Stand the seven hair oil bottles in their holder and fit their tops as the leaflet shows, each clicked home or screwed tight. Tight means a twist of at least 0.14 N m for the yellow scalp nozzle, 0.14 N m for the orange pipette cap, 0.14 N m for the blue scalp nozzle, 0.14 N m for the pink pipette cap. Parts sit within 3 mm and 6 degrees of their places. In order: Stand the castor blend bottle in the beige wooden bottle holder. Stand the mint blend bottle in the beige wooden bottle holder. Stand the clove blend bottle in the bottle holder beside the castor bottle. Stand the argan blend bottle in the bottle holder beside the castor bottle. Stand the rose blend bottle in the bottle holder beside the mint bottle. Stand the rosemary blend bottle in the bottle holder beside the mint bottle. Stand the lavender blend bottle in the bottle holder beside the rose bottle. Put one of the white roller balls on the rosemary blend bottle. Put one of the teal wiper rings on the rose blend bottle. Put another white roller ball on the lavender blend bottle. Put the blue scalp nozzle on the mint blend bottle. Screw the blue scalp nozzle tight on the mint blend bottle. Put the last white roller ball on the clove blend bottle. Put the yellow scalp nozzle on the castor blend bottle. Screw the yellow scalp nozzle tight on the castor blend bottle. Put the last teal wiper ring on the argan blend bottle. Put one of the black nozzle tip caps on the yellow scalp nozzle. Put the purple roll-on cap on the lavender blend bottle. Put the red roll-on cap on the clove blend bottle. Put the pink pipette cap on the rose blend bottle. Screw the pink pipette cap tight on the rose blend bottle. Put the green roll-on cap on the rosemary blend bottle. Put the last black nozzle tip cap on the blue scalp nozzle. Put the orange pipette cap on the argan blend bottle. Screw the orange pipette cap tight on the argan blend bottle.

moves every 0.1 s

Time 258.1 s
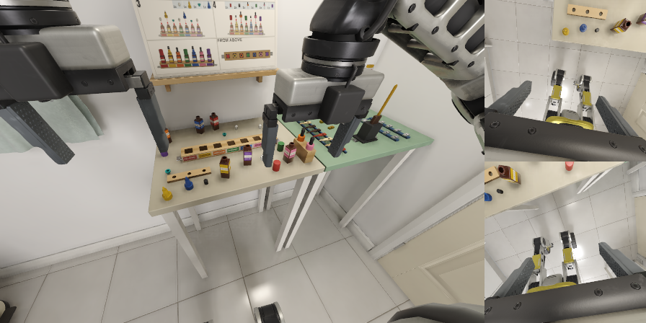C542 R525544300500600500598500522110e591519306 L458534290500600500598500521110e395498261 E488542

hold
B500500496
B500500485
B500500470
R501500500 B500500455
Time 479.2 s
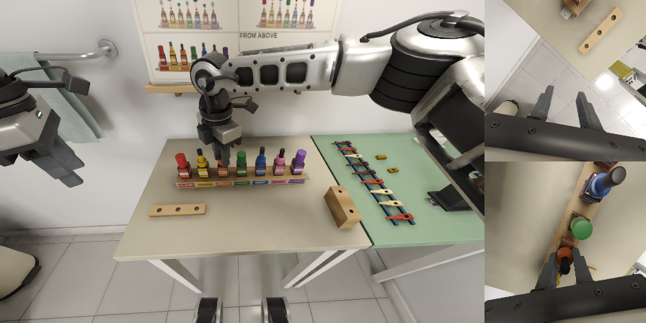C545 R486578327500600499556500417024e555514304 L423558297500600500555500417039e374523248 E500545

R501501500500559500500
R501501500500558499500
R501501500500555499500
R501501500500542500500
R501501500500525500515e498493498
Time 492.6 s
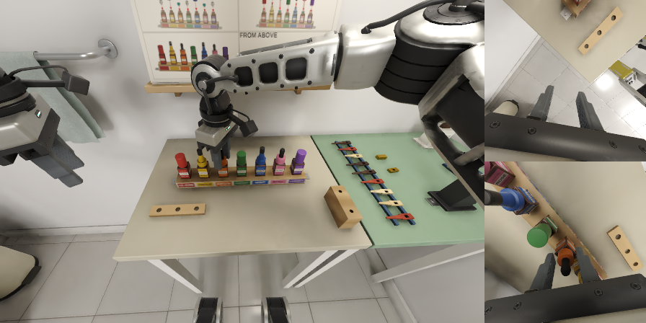C545 R486579327500600500461500408035e554511303 L423558297500600500555500417039e374523248 E500545

hold
R500500500500500500478
hold
hold
hold
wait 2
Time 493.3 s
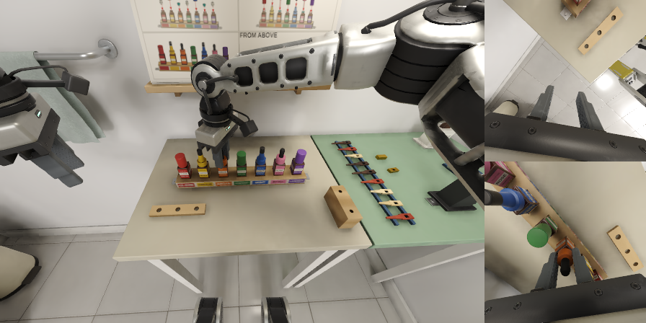C545 R486579327500600500461500408025e554511303 L423558297500600500555500417039e374523248 E500545

R500500500500504500500
R500500500500508500500
R500500500500508500500
R500500500500506500500
R500500500500504500500
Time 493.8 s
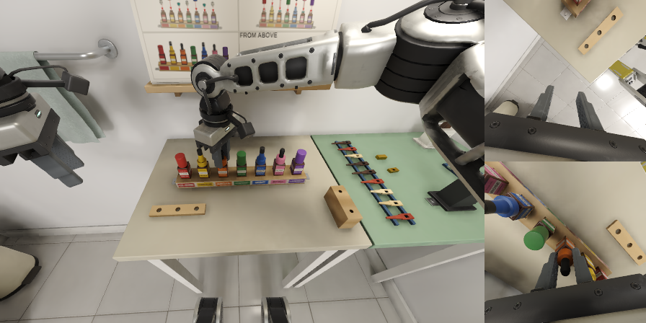C545 R486579327500600500451500413025e554511303 L423558297500600500555500417039e374523248 E500545

hold
hold
R500500500500500500515
R500500500500500500510
hold
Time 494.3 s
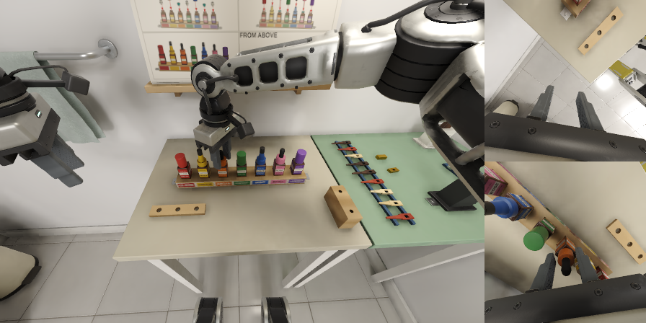C545 R486579327500600500450499413035e554510303 L423558297500600500555500417039e374523248 E500545

hold
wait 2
R500500500500495500500
R500500500501490500500
R500500500501491500500
R500500500500493500500
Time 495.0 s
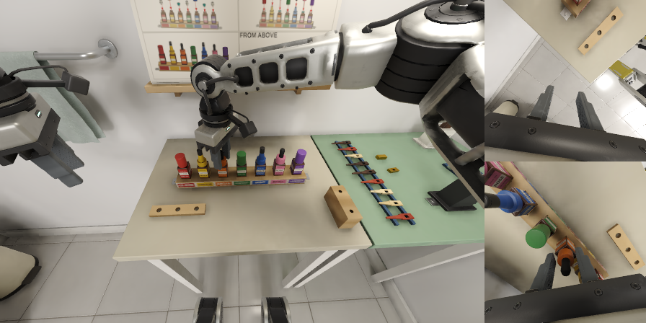C545 R486579327500600500460500409035e554511303 L423558297500600500555500417039e374523248 E500545

hold
hold
R500500500500500500500
R500500500500500500478
hold
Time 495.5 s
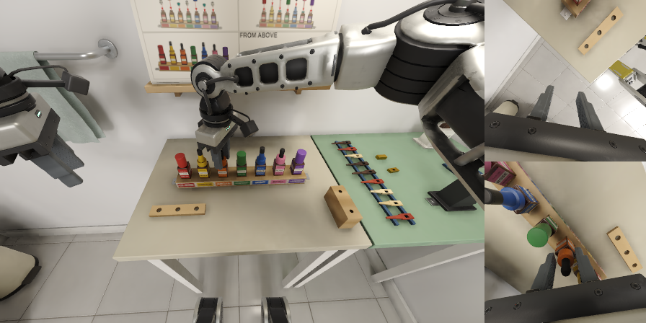C545 R486579327500600500463500407025e554511303 L423558297500600500555500417039e374523248 E500545

hold
hold
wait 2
R500500500500505500500
R500500500500509500500e498495499
R500500501500510500500
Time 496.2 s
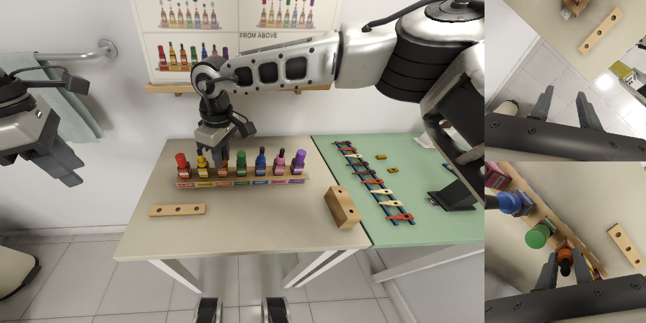C545 R486580327500600500456500410025e554510303 L423558297500600500555500417039e374523248 E500545

R500500501500508500500
hold
hold
R501500500500501500515
R501500500500501500510
